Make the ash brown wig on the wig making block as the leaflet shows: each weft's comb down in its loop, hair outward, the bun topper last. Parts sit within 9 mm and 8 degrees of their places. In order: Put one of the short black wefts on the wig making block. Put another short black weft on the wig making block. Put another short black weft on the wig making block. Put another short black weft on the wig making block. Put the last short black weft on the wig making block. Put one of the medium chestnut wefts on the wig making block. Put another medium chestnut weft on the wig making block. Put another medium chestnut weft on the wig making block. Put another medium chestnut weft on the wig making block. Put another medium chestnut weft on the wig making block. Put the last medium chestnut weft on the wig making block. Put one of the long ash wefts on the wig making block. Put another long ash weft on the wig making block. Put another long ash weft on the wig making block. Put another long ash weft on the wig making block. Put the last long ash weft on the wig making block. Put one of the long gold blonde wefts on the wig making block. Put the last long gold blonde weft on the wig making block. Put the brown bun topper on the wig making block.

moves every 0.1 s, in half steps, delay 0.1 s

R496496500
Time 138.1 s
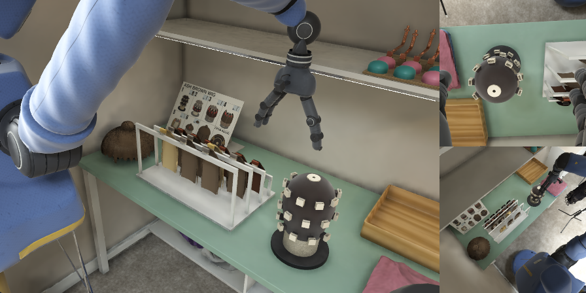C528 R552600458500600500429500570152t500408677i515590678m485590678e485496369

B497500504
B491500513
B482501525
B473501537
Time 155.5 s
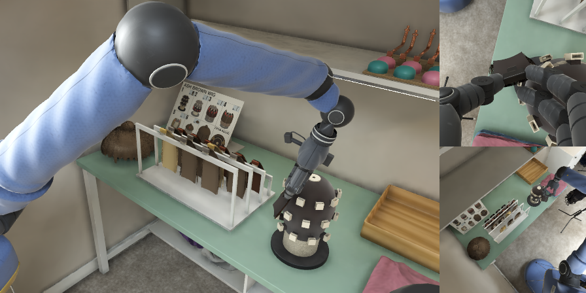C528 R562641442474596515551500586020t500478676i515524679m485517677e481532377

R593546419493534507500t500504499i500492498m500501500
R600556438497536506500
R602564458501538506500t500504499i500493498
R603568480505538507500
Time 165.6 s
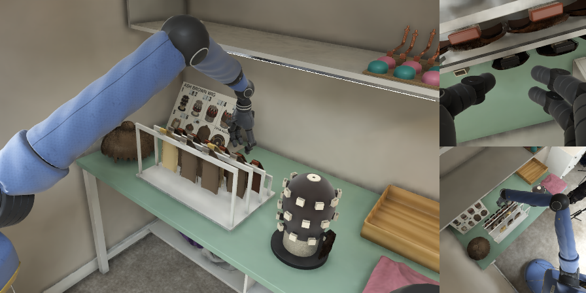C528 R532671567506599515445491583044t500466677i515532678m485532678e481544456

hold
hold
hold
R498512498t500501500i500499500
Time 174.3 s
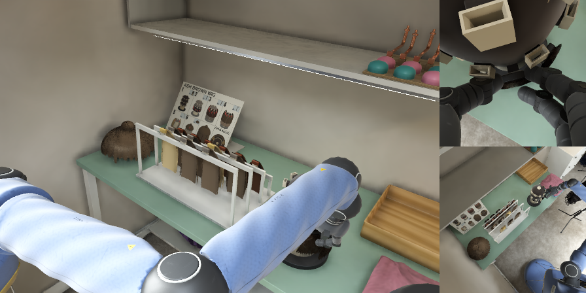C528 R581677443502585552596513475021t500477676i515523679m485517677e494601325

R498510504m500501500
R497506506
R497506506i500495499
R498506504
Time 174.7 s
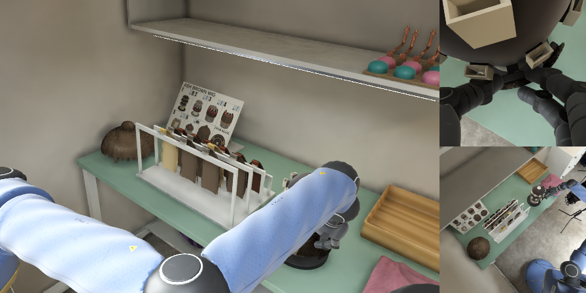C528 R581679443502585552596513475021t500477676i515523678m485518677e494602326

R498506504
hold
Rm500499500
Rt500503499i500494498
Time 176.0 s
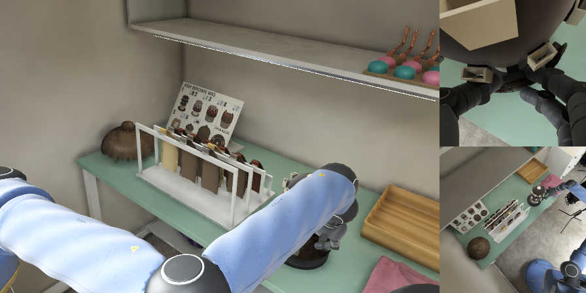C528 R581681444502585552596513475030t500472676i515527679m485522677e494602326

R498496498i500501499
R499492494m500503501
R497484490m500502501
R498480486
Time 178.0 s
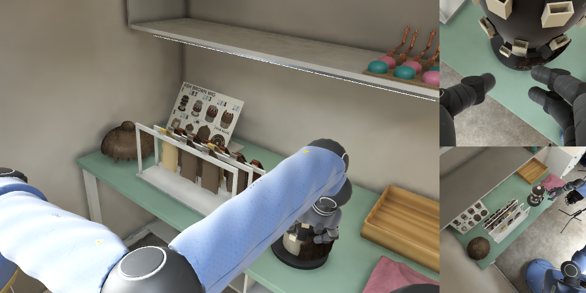C528 R566662433503589546600499495044t500466676i515533678m485532678e484588317

R411440539484456480500e489432521
R412444560482452480500e503432541
R423452585482448480500
R435460605484446482500
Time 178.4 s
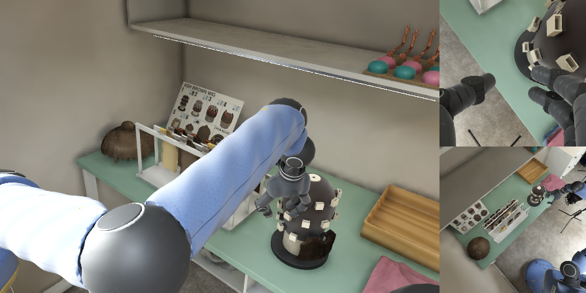C528 R548650445505593535594484531044t500466676i515533678m485532678e483573323

R452472613488450484500
R465480617490452485500
R477488608492458487500
R482492601493462489500
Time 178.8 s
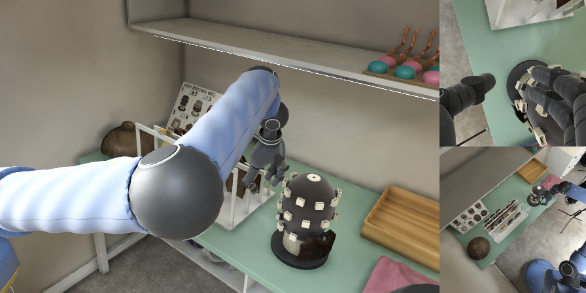C528 R541646469505596528575478563044t500466676i515533678m485532678e493567344

R486492597495464489500
R487494587495468489500
R490496577497472490500e533514575
R491496573497472490500
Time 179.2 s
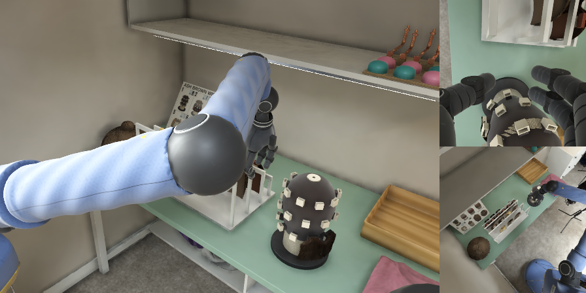C528 R538646489505597525555477580044t500466676i515533678m485532678e500566363

R493496570497474492500
R491496569497476492500
R492498567499476492500
R492498566499476494500
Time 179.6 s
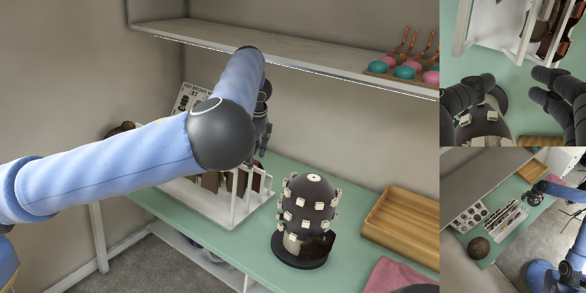C528 R537646504506597523537477590044t500466676i515533678m485532678e503564379

R492496564499476494500
R490498563499476492500
R490498567499474492500e494474568
R490498567499476494500
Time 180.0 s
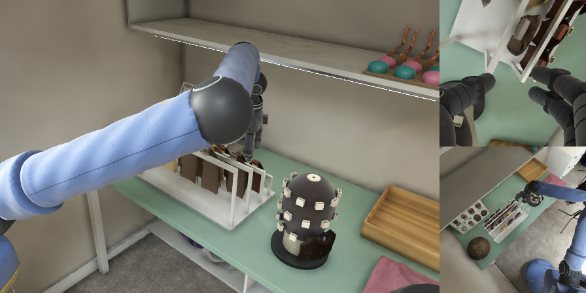C528 R536646519507597521518478596044t500466676i515533678m485532678e502558394

R487500569499476494500e495488572
R483506570499474492500e497496574
R481508574499472492500
R478510578499472494500
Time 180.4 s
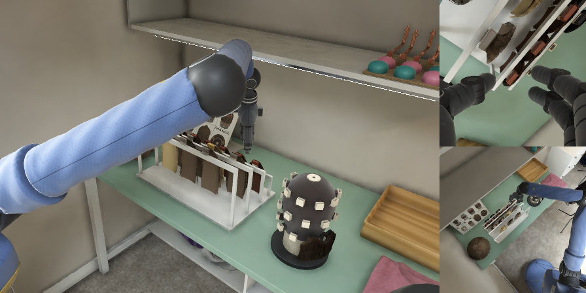C528 R533648535508598520498480598044t500466676i515533678m485532678e500553411

R471516585497470494500
R468522593497468492500
R464530598497466492500
R460538598499464494500
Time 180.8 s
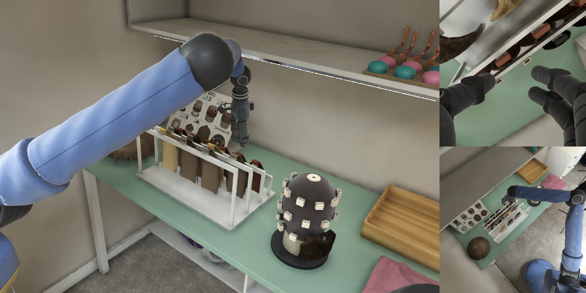C528 R526654556508598518473485595044t500466676i515533678m485532678e493548434

R458542594499466496500
R462544582499472496500
R465540568498476498500
R471536553498480500500
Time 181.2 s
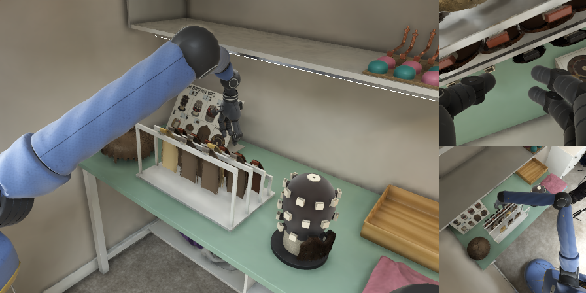C528 R518665574507598516453489587044t500466676i515533678m485532678e486550454

R479528540498486500500
R485520526498490500500
R490510513500494500500
R496502503
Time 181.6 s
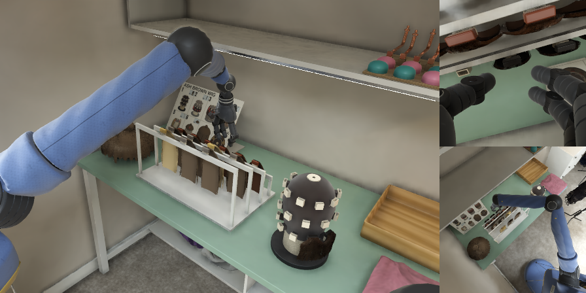C528 R515671581505599514445491583044t500466676i515533678m485532678e483552463

hold
hold
hold
R496496500
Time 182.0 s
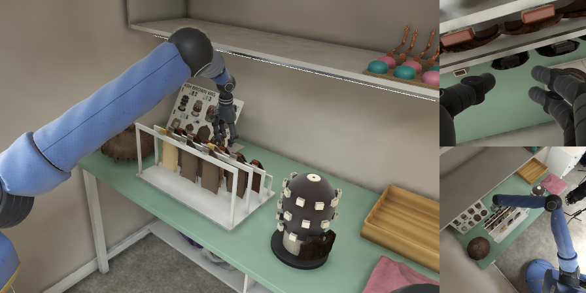C528 R515671582505599515445490583044t500466676i515533678m485532678e483552463

hold
R497494496
hold
hold
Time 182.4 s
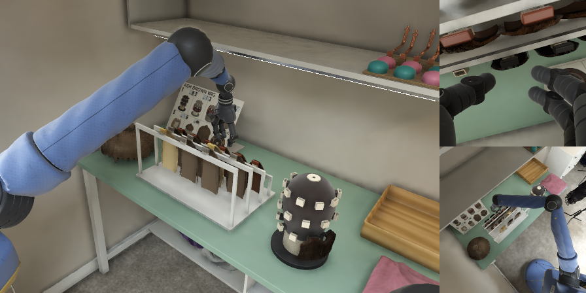C528 R515670581505599515445490583044t500466676i515533678m485532678e483552463

hold
R498512498t500503500i500496500m500497500
R500528498t500502500i500498500
R500536498i500497500m500497500
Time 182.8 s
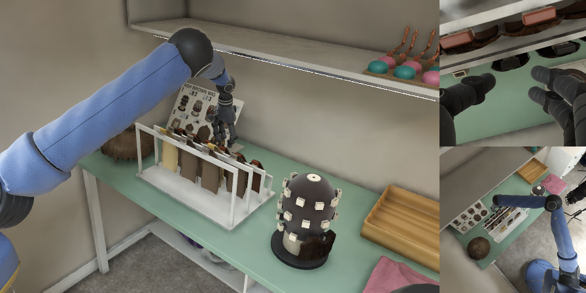C528 R515674581505599515445491583040t500468676i515531678m485531678e484554464

R500534498t500502500
R498530498t500505499i500496499m500496499
R498524498t500501500i500499500m500499500
R498516498t500503499i500497499m500497499
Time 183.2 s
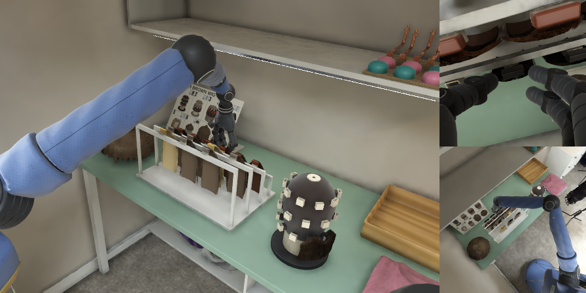C528 R515681581505599515445491583035t500471676i515528678m485528678e486557465

R498510498t500499501i500501501m500501501
Rm500501500
R496500498t500497502
Rt500502501i500496500m500496500
Rt500504501i500494500m500495500
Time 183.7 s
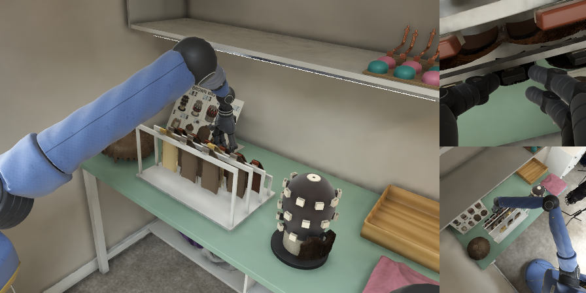C528 R515683581505599515445491583035t500472676i515529678m485528678e486558465

hold
R496498498500502500500t500504500i500499500m500495500
Rt500502499i500497499m500499500
Rt500504498i500495498m500498499
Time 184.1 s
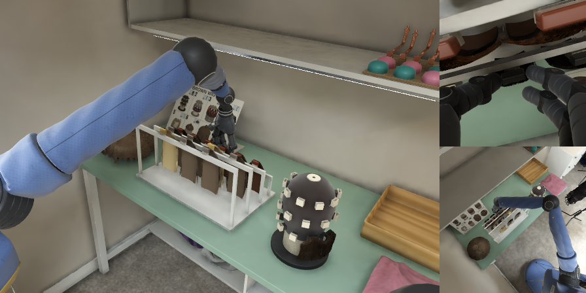C528 R515683581506599515445491583027t500475677i515526679m485523678e486558465

hold
hold
hold
R498486498
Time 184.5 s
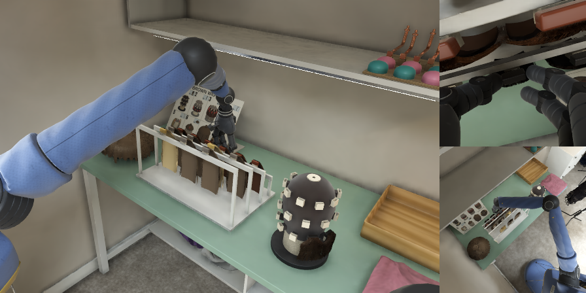C528 R515683581505599515446491583026t500476676i515527678m485521677e486558465

R496474498
R496460500t500504499i500495499m500499500
R500448498500498498500t500502500i500497500m500500501
R508442497503490490500
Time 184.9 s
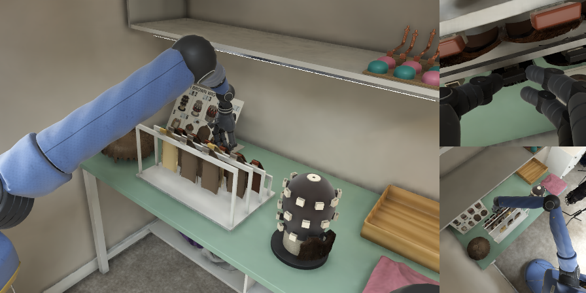C528 R515678581506599515445490583023t500477676i515525678m485521677e485555463

R517440496506482481500i500496499
R526432487507472475500t500503500m500499500
R533422476504462470500t500503499i500495499
R533416458498454469500e496462447
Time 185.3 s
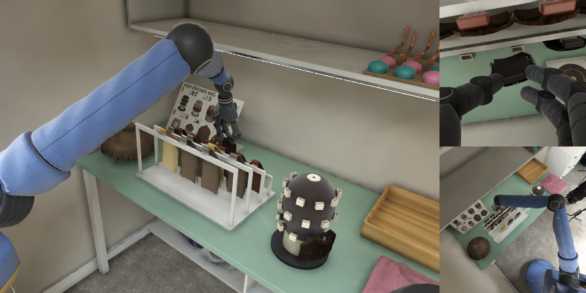C528 R521664580517596521431496572023t500477676i515525678m485521678e482545455

R532410439492448469500t500504499m500498499e504466434
R526416417485446472500t500505498i500494498e512474419
R518422403481448475500i500493498m500498499e521486410
R513432391479448477500t500505498m500498499e520490406
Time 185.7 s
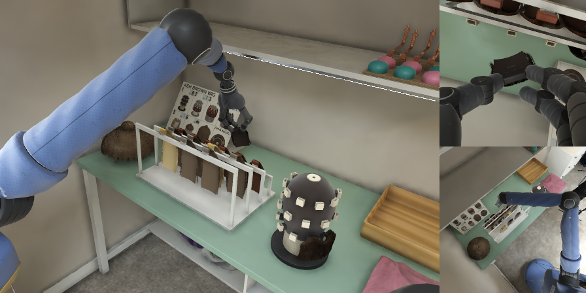C528 R527646565529593524410517540022t500478676i515525679m485520677e485538435

R510440386476448479500t500506499i500492498e505476408
R506450386474448483500m500498500e493468412
R504456386474450483500e484468413
R503468381474450485500e483474411
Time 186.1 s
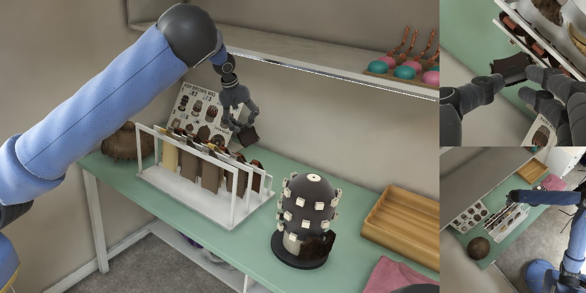C528 R530635541534592522406535498020t500479676i515525679m485518677e484532413

R503476379473450487500t500504498i500492498e483478409
R501486379473450489500t500502499i500493498m500502500e483482411
R499494379473450489500t500501499i500494498e481486411
R499502379473450491500m500503501e481490411
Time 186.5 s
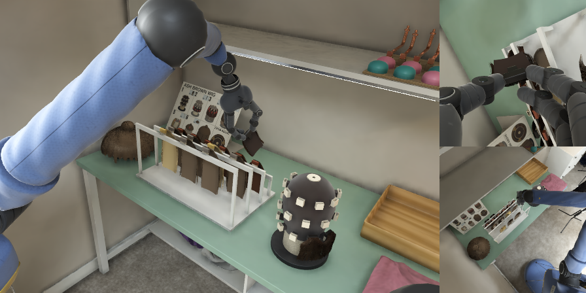C528 R531631515536591519419540457021t500478676i515525679m485518677e480528390

R497510381475452493500e483496411
R498522383477452493500t500505498i500494498m500499500e483502411
R500530387479452493500t500506498i500493498e482508413
R500538389480452496500e484514415
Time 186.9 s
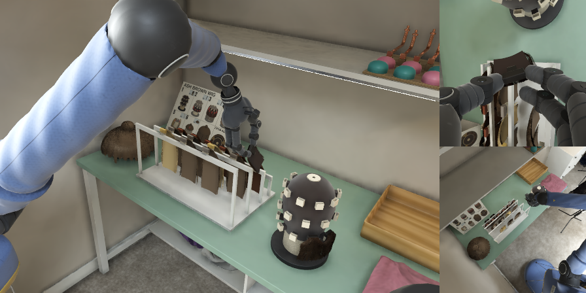C528 R531635490535592517445535425022t500478676i515524678m485519677e475528369

R501544395482452496500
R506548400482452496500
R512552405484454496500
R517558409486454496500
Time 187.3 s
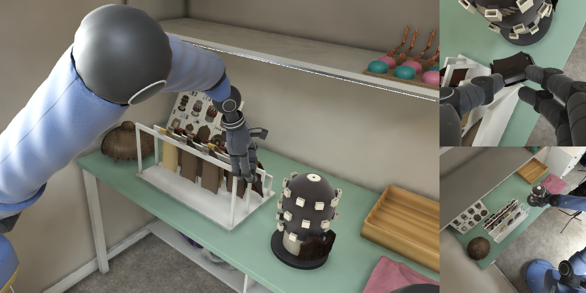C528 R533645467533593517477526406021t500478676i515524678m485518677e470531351

R520560416489454495500
R526560423491454493500
R531558429495454491500
R536552438497456490500
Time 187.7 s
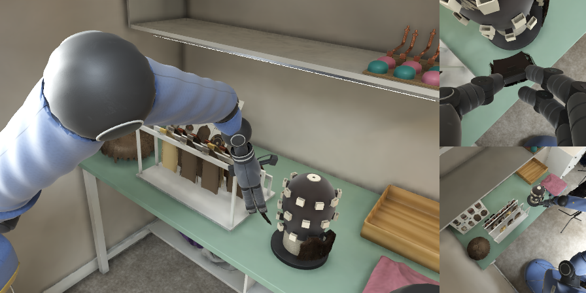C528 R538659450530593522512519403021t500478676i515524678m485518677e468538338

R539548442498458486500
R542542451500460484500
R542536457504462482500
R539528464504468482500
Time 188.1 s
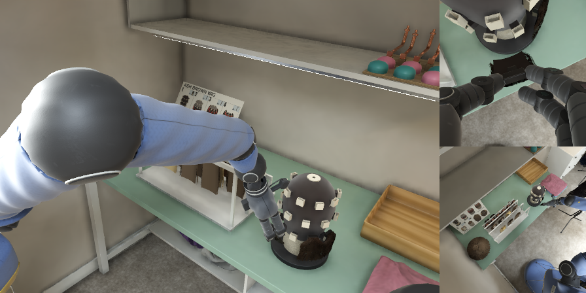C528 R548670439531590531544515412021t500478676i515524679m485518677e466545327

R534522472504474482500
R530514500503482488500t500504499
R529508524503492494500
R524506533i500494498
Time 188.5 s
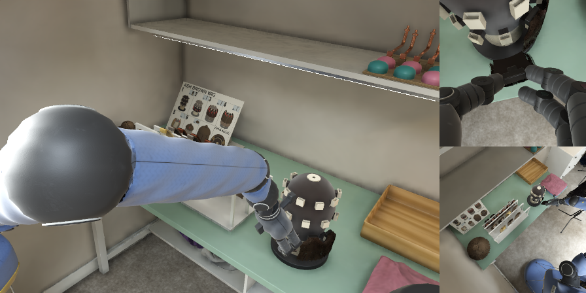C528 R556674436534586539560513421021t500478676i515524678m485518677e468550324

R517504528500500498500t500502500i500495499m500502501
R508498515
hold
Rt500503499m500501500
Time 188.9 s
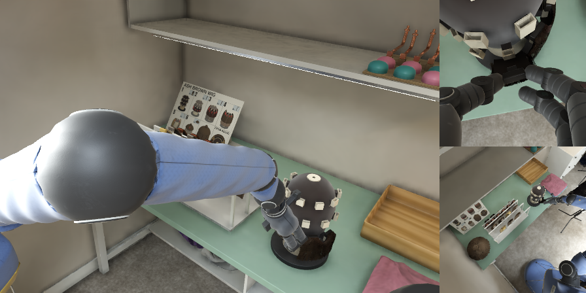C528 R559675440534585539560512421022t500477677i515524679m485520678e471551326

hold
R498498502
hold
R498498502
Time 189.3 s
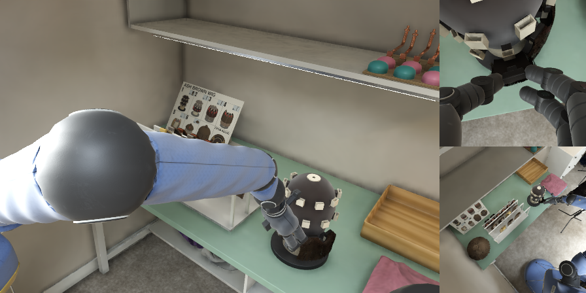C528 R559675440534585540560512421022t500477677i515524679m485520678e471551327

R500498504
hold
hold
hold
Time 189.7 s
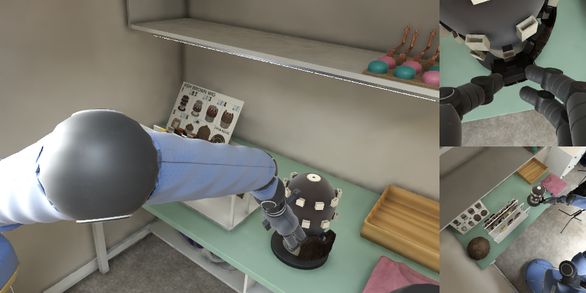C528 R559676441534585540560512421022t500477677i515524679m485520678e472552327

R505498511
R513500522
R519504528
R517502528
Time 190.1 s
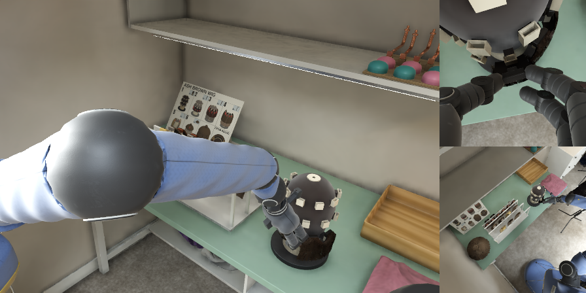C528 R561676444534585540560512421022t500477677i515524679m485520678e475553330

R513500524
R510498517
R503504510
R500508504
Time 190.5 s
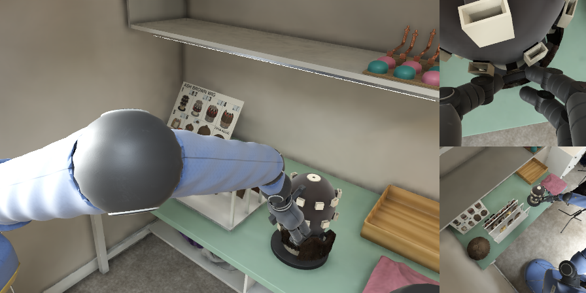C528 R565677448534585540560512421022t500478677i515524679m485520678e478554333

R500508502
R500508502
R500508502
R500506504
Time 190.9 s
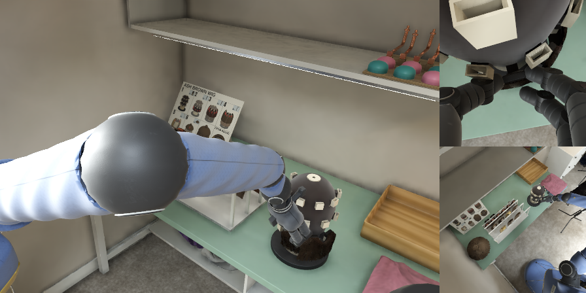C528 R565679449534585540560512421022t500478677i515524679m485520678e479555334

R500506504
R500508502
hold
hold
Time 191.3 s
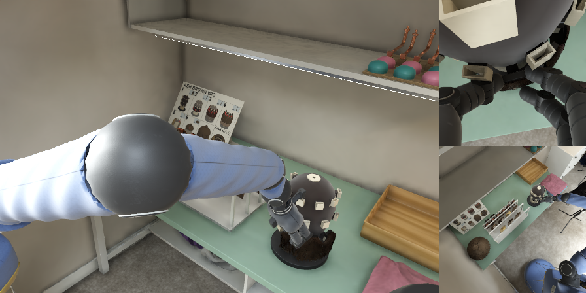C528 R565681449534585540560512421022t500477677i515524679m485520678e480556334

hold
hold
Ri500497499
Rt500501500i500499500
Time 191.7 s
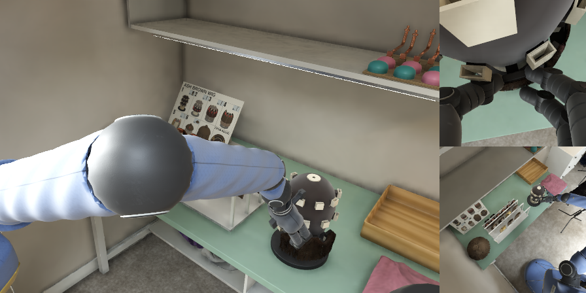C528 R565681449534585540560512421022t500477677i515524679m485520678e480556334

Rt500499500i500501500m500501500
Rt500498500i500502500m500503500
Rt500496500i500504500m500504500
Rt500495500i500505500m500505500
Rt500495500m500505500
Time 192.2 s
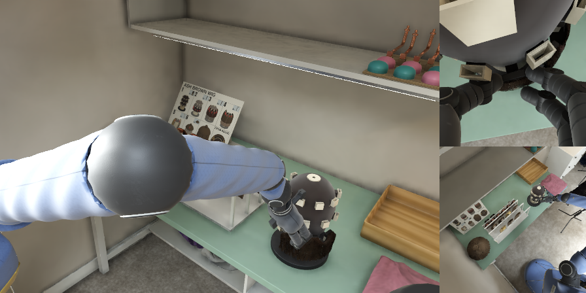C528 R565681449534585540560512421028t500474677i515527679m485523678e480556334

R498496502i500501499m500504500
hold
hold
R498496500i500499500
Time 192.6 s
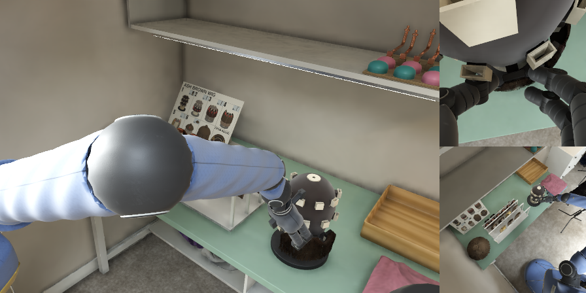C528 R565681449534585540560512421035t500470677i515529678m485528678e480556334

R495492495
R491486491
R489478489e492502487
R486476486
R484474482
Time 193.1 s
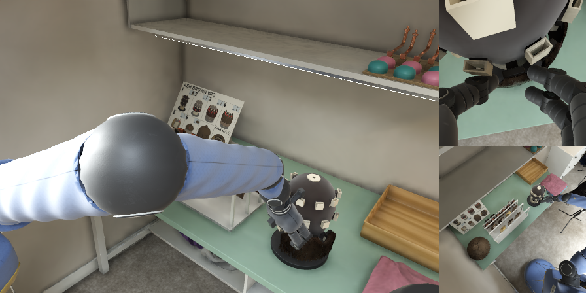C528 R564678447534585540560512421035t500470677i515528678m485528678e477554331

R483474478
R482476480
R484480484
R491488491
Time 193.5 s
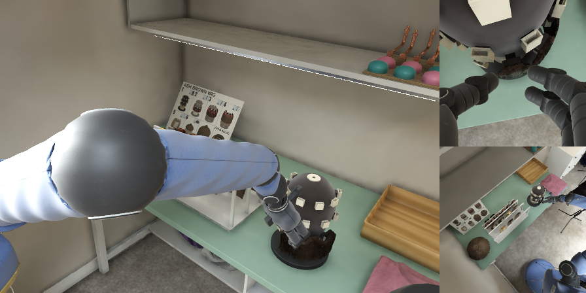C528 R560673443534585540560512421035t500470677i515528678m485528678e472551328

hold
hold
hold
hold
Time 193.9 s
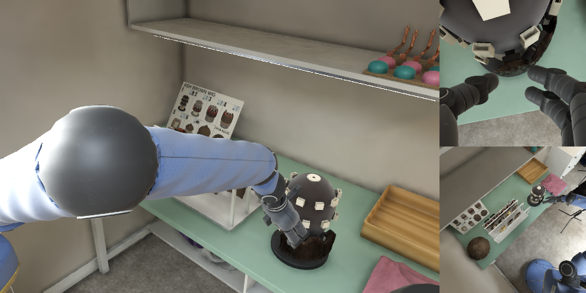C528 R560673442534585540560512421035t500470677i515528678m485528678e471551328

hold
R498496500
R498494498
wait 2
R498498502
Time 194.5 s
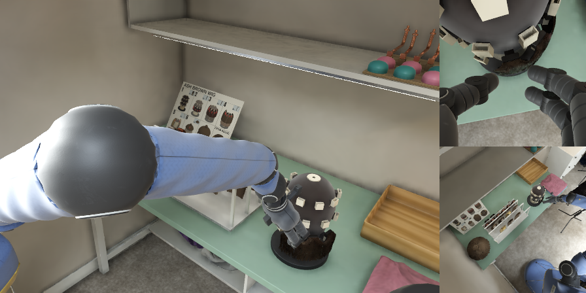C528 R560672442534585540560512421035t500470677i515528678m485528678e471550327

hold
R493494505502504502500t500496500i500505500m500505500
R482488512503512508500
R469480522502518514500i500504500
R462472534504524519500
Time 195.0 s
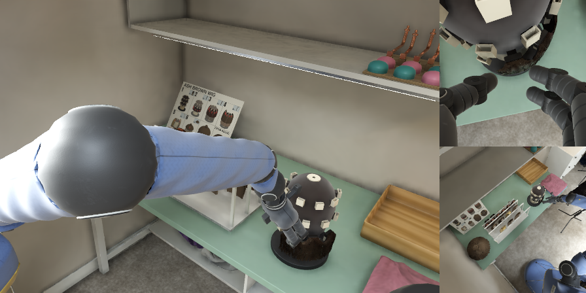C528 R557671444533586539555516418042t500467677i515532678m485531678e471550328

R456466543504532521500
R453458553505538525500
R450448562505542527500
R449442568507546527500
